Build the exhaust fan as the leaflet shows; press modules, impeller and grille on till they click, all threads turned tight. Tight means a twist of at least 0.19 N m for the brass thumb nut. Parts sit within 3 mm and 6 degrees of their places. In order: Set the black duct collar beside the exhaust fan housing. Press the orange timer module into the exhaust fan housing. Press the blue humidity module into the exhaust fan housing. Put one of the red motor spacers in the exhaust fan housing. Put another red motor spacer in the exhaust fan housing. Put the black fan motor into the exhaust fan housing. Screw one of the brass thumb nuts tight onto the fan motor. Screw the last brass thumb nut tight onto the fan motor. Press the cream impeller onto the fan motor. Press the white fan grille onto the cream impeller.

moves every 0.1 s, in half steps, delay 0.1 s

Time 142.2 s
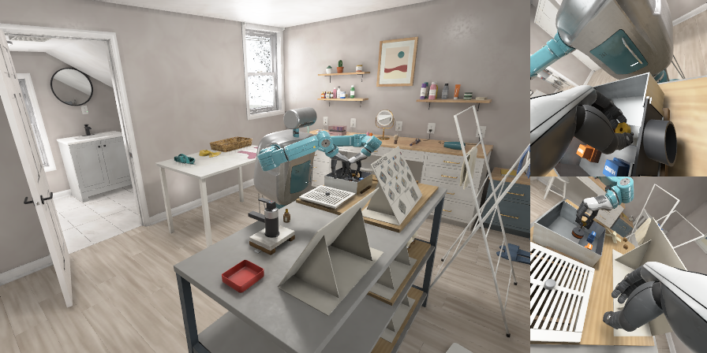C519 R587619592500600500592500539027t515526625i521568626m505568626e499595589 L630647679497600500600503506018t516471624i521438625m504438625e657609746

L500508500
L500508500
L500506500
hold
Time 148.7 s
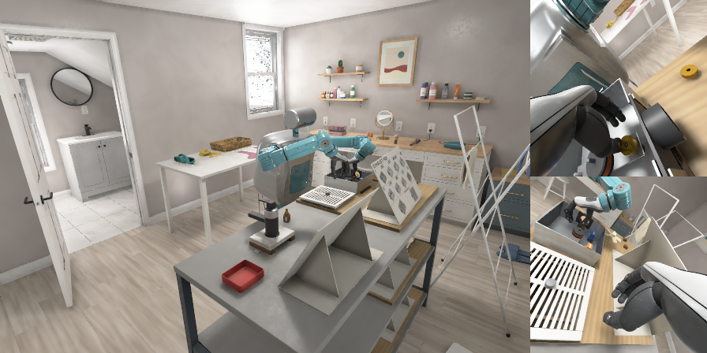C519 R586619592500600500592500539027t515526625i521568626m505568626e499595589 L626651682499600499584501446015t499462619i521433626m504432625e656609734

L511498474t524507504e494490476
L494498479t524513504
L483500491t521516504
L476504509t519518503
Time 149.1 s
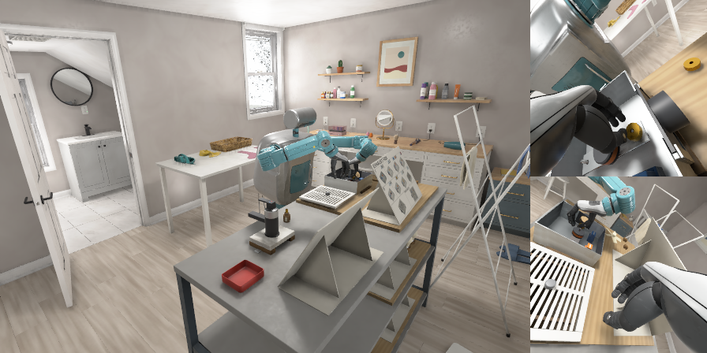C519 R586619592500600500592500539027t515526625i521568626m505568626e499595589 L623650677499600499585500447017t517464621i521433626m504432625e654608730

L482504525t515517503
L494504538t513513502
L512506543t513508501
L531506540t515503500
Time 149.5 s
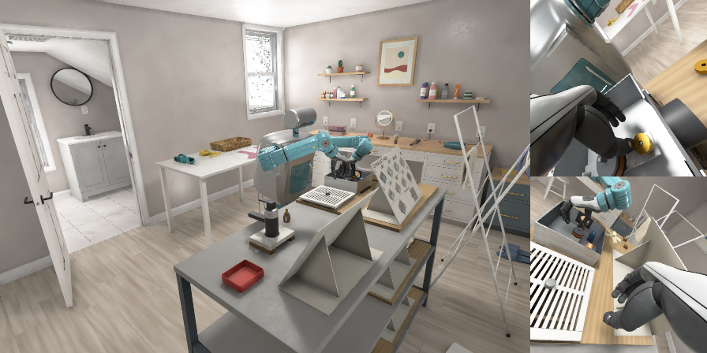C519 R586619592500600500592500539027t515526625i521568626m505568626e499595589 L620650682500600498584499446034t511481624i521433626m504432625e656609734

L544506527t520501500
L551506511t526502501
L548504494t530505502e500494500
L538504482t532510502
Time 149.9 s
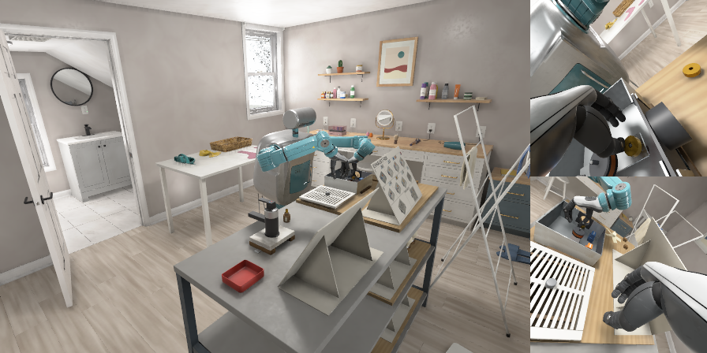C519 R586619592500600500592500539027t515526625i521568626m505568626e499595589 L624650682498600498583501444018t504465621i521433626m504432625e656609734

L522504477t532516503
L505504482t531522503
L490504495t526524502
L481506515t523517499
